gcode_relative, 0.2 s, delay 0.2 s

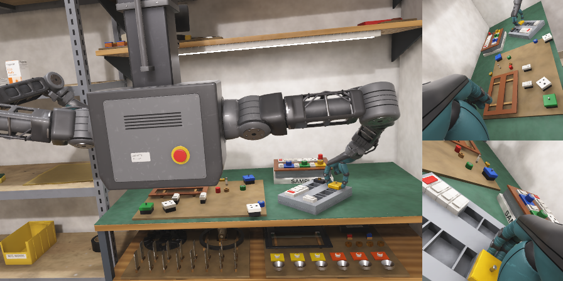R 410 -554 53, 2 0 -100, 69 72 2, 40, tips 15 21 124, 24 76 125, 7 76 125, -10 43 56. L 321 382 329, 1 1 -100, -51 86 0, 96, tips 15 12 123, 21 -106 124, 4 -106 125, -13 -107 122. Base. Camera -924 -256 538, 97 13 -21, 12 -99 -8

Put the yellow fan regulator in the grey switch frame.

T1 G91 G1 X0.0 Y0.0 Z0.0 A0.0 B0.0 C0.0 S41.2
T1 M100 (thumb) -1.3 -13.8 2.5
T1 M100 (index) 0.5 8.2 1.1
T1 M100 (middle) 0.1 7.6 1.5
